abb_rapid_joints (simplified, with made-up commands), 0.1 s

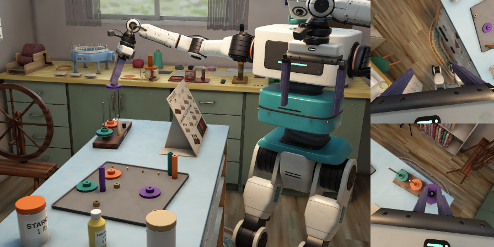R joints 110 119 -83 70 -102 88 -16, 156 -818 980, 30 -22 -93, -59 -81 0, 28. L joints 122 39 -96 102 -62 99 -116, 410 161 1101, 0 0 -100, 0 -100 0, 128. Torso joints 347. Base. Camera 1489 536 1419, -77 -55 -32, -59 81 1
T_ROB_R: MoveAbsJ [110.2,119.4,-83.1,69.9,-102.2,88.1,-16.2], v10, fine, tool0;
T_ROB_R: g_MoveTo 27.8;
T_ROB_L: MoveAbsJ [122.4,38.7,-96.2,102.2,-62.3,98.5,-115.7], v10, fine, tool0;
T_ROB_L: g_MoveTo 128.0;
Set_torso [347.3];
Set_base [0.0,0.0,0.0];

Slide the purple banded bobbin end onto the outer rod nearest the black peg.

T_ROB_R: MoveAbsJ [110.4,119.9,-84.2,70.3,-102.0,87.2,-16.2], v50, fine, tool0;
T_ROB_R: g_MoveTo 17.8;
